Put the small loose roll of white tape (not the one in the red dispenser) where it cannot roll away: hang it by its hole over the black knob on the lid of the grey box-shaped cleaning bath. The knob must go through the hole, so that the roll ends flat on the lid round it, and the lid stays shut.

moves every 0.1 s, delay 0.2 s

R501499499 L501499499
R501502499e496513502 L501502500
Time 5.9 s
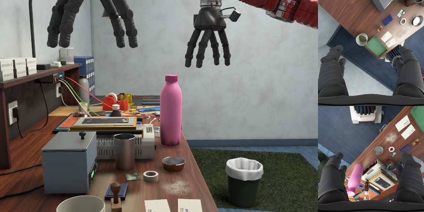C511 R534511473500600500433500426126t518426647i518574647m482574647r482426647e602465516 L469498393500600500567500574126t518574647i518426647m482426647r482574647e525441332

R500509500e490536505 L500509500e496514499
R499519501e486553505 L499518500e494525497
R499525501e486557504 L499524500e494530497
R500525499e487554502 L500524500e495529497
R502522498500500500500e488549500 L502522499e495528497
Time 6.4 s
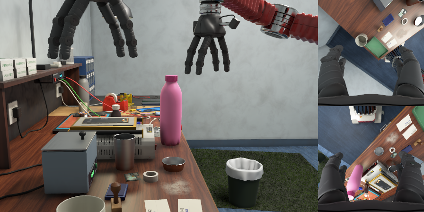C511 R533518474500600500433500426126t518426647i518574647m482574647r482426647e598484518 L469506393500600500567500574126t518574647i518426647m482426647r482574647e523450331

R502515499e490539499 L502516499e497525497
R501507499e493524499 L502507498e499518498
R501500499 Le500508499
hold
hold
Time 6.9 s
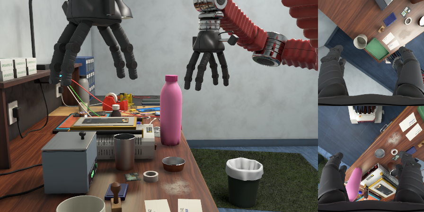C511 R534526473501600499433500426126t518426647i518574647m482574647r482426647e593501518 L469513393500600500567500574126t518574647i518426647m482426647r482574647e522461329

hold
L500501501
L504504508500497500500t500496500i500504500m500504500r500496500
L507508516500494500500t500493500i500508500m500508500r500492500
L510513526500492500500t500490500i500510500m500510500r500490500
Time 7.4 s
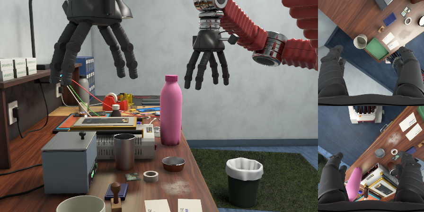C511 R534526473501600500433500426126t518426647i518574647m482574647r482426647e593501517 L470514394500600500566500575126t518573647i518427647m482427647r482573647e521461330

L513518534500490500500t500490500i500510500m500510500r500490500
R501499499 L516522540500489500500t500492500i500510500m500510500r500490500
L518524544501489500500t500494500i500510500m500510500r500490500
L518525546501489500500t500495500i500511500m500511500r500489500e489496532
L518525547501488500500t500494500i500511500m500511500r500489500e482506531
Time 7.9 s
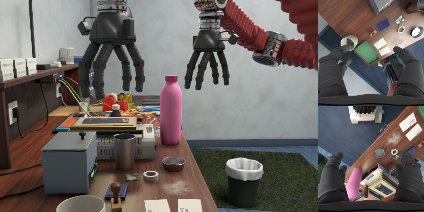C511 R534526473501600500433500426126t518426647i518574647m482574647r482426647e593501517 L477524413500600499551500586099t518558647i518443647m482443647r482556647e519455343

L518526547501488500500t500493500i500511500m500511500r500489500e478514530
L517527545501488501500t500492500i500511500m500511500r500489500e477518530
L517530543501488500500t500492500i500511500m500511500r500489500e477522531
L516534541501488500500t500492500i500510500m500510500r500490500e477526531
L514539536501488500500t500491500i500505500m500505500r500495500e480527531
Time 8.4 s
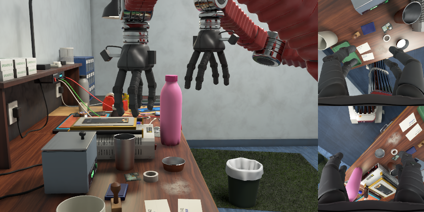C511 R534526473500600500433500426126t518426647i518574647m482574647r482426647e593501517 L486539437500600499531501595071t518547647i518460647m482460647r482540647e508461361

L512544531501488500500t500491500i500504500m500504500r500496500e482528529
L509547524501489500500t500496500e486525527
L507549518501490500500t500495500e490521525
L505543511501491501500t500497499i500504499m500504499r500496499e493517520
L503536505501493501500t500493499i500511498m500511498r500489498e495513514
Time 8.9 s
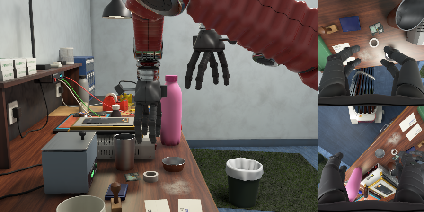C511 R534526473501600500433500426126t518426647i518574647m482574647r482426647e593501517 L492564453501600499511500599054t518537647i518467647m482467647r482533647e500475377

L502524501501496500500t500498500i500499500m500499500r500501500e497508507
L501515500e498506505
L500506500e499503502
L500501499e499503501
L501499499
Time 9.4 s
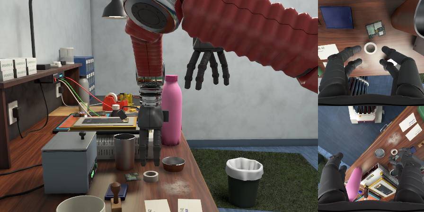C511 R534526473501600499433500426126t518426647i518574647m482574647r482426647e593501517 L492577454500600500504500600049t518533647i518468647m482468647r482532647e498479382

hold
hold
hold
L501497499
hold
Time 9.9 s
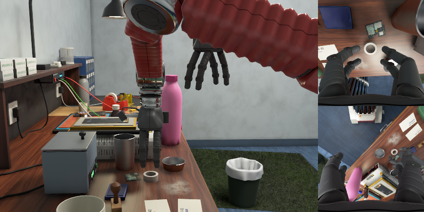C511 R534526473501600499433500426126t518426647i518574647m482574647r482426647e593501517 L493577454500600500504500600050t518533647i518467647m482467647r482533647e498479381

hold
hold
L500504499
L501510499
L501517499
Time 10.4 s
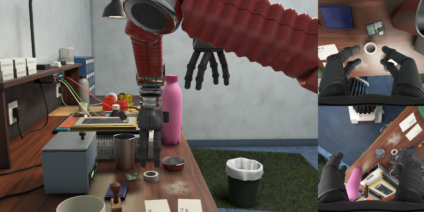C511 R534526473501600499433500426126t518426647i518574647m482574647r482426647e593501517 L493577454500600500504500600050t518533647i518467647m482467647r482533647e498480381

L501521499
L501519499
L501515499t500498500i500502500m500502500r500498500
L500509500500500501500t500495500i500505500m500505500r500495500
L500505499t500491500i500509500m500509500r500491500
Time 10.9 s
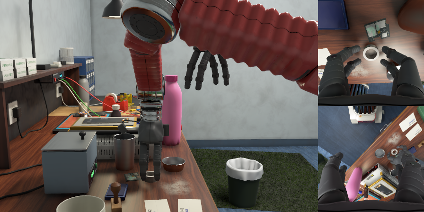C511 R534526473501600499433500426126t518426647i518574647m482574647r482426647e593501517 L493587454500600500504500600049t518532647i518467647m482467647r482533647e497484384

Lt500495500i500505500m500505500r500495500
L501499499t500495500i500505500m500505500r500495500
Lt500495500i500505500m500505500r500495500
Lt500495500i500505500m500505500r500495500
L500499500t500495500i500505500m500505500r500495500
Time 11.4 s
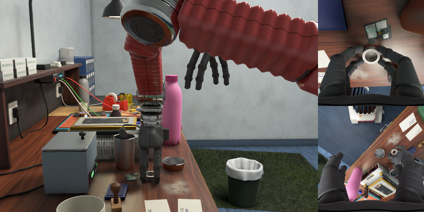C511 R534526473501600500433500426126t518426647i518574647m482574647r482426647e593501517 L493589454500600500504500600031t518523647i518476647m482476647r482524647e497484385

Lt500495500i500505500m500505500r500495500
Lt500500499i500505500m500499500r500495500
Li500500499m500499500r500495500
Lt500496499i500503499m500504499r500498499
Lt500491498i500510497m500511497r500492497
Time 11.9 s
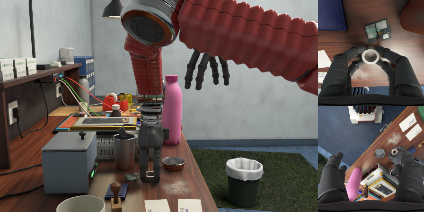C511 R534526473501600499433500426126t518426647i518574647m482574647r482426647e593501517 L493589454500600500504500600025t518520646i518480647m482478647r482518647e497484385

Lt500488496i500517494m500517494r500486494
Lr500486495
Lm500515495r500486495
Lt499490497i500514495r500487495
hold
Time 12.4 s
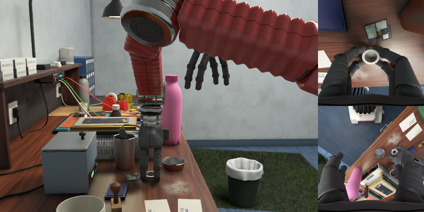C511 R534526473501600499433500426126t518426647i518574647m482574647r482426647e593501517 L493589454500600500504500600019t519517646i518482646m482480646r482517646e497484385

hold
L501492500
L501483500
L501473499
L501465499e503488489
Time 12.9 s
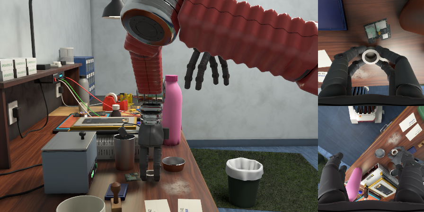C511 R534526473501600499433500426126t518426647i518574647m482574647r482426647e593501517 L493586454500600500504500600019t519517646i518482646m482480646r482517646e497483385

L499457499
L497450499
L494448499
L489449499
L480453497e504491492
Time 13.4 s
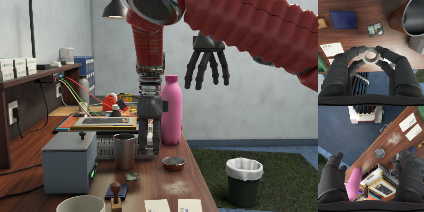C511 R534526473501600499433500426126t518426647i518574647m482574647r482426647e593501517 L491563454499600500504500600019t519517646i518482646m482480646r482517646e500473378

L471459496
L462468495
L456479495499499500500t499489495i500516494m500516494r500485494
L452489494
L451497494500500500500t499489496m500517494
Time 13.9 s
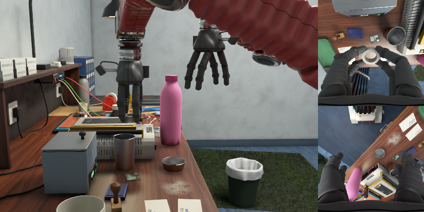C511 R534526473501600500433500426126t518426647i518574647m482574647r482426647e593501518 L474544452500600500504500600019t519517646i518482646m482480646r482517646e501471376

L453502494
L456506494
L466511495
L478515497
L489512498
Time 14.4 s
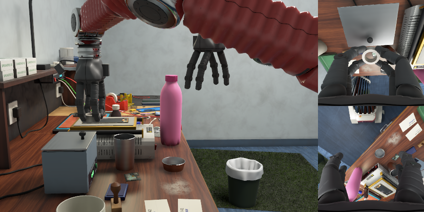C511 R534526473501600500433500426126t518426647i518574647m482574647r482426647e593501518 L450547449501600500504500600018t519517646i518482646m482481646r482517646e499479384

L497508499
L500504499
hold
hold
hold
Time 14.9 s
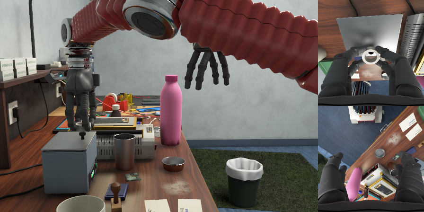C511 R534526473501600500433500426126t518426647i518574647m482574647r482426647e593501517 L447551449500600500504500600018t519517646i518482646m482481646r482517646e498482385

hold
L500500500
L499503500
L499504501
L500504500
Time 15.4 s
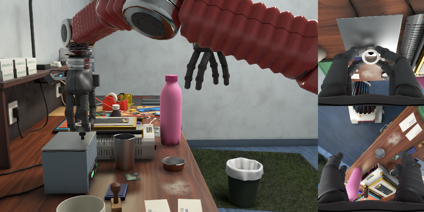C511 R534526473501600499433500426126t518426647i518574647m482574647r482426647e593501517 L447552449500600500504500600018t519517646i518482646m482481646r482517646e498482385

L501504500
L501504499e498505499
L501504499e498505499
L500504499e498505500
L500504500
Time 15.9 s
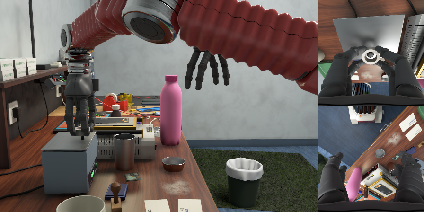C511 R534526473501600499433500426126t518426647i518574647m482574647r482426647e593501517 L447555449500600500504500600018t519517646i518482646m482481646r482517646e497484385

L501504500
L501503499
L500502499
L501501499
L501501499
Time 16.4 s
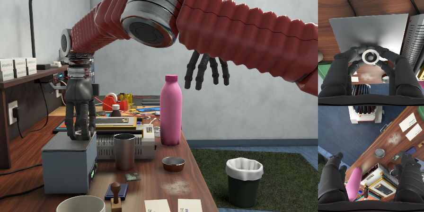C511 R534526473501600499433500426126t518426647i518574647m482574647r482426647e593501517 L447558449500600500504500600018t519517646i518482646m482481646r482517646e497485386

L500498499
hold
L501499500
hold
hold
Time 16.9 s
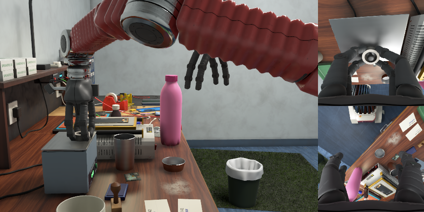C511 R534526473501600499433500426126t518426647i518574647m482574647r482426647e593501517 L447558449500600500504500600018t519517646i518482646m482481646r482517646e497485385

hold
Lt499490496i500515495m500515495r500486495
Lt499496498i500508497m500509497r500493497
Lt499504500i500498500m500499500r500503500
Lt499508501i500493501m500495501r500508501
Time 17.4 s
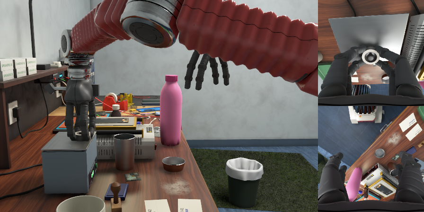C511 R534526473501600499433500426126t518426647i518574647m482574647r482426647e593501517 L447558449500600500504500600020t519518646i518482646m482480646r482518646e497485385

Lt499508501i500492501m500494501r500508501
Lt500506500i500493500m500494500
Lt500504500i500495500m500495500r500505500
Lt500501500i500496500
L500497499t500502500i500496500m500497500r500507500
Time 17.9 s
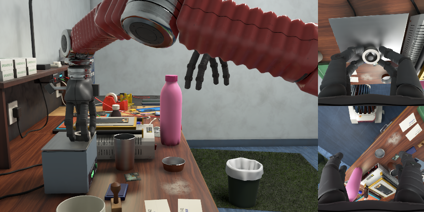C511 R534526473501600499433500426126t518426647i518574647m482574647r482426647e593501517 L447558449500600500504500600037t518527647i518474646m482474646r482525646e497485386

L501492499t500505500i500493500m500493500r500510500
L501484500t500508500i500491500m500491500r500509500
L501476500t500510500i500491500m500490500r500508500
L500468500t500509500i500492500m500492500r500506500
L501461499
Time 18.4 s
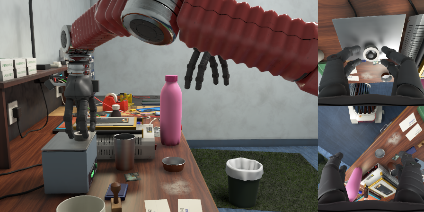C511 R534526473501600499433500426126t518426647i518574647m482574647r482426647e593501517 L447551449500600500504500600057t518537647i518463646m482463646r482537646e497483385

L501458499
L501462499e505489504
L501469499e502496503
L501478499e500500502
L500486499e500501501
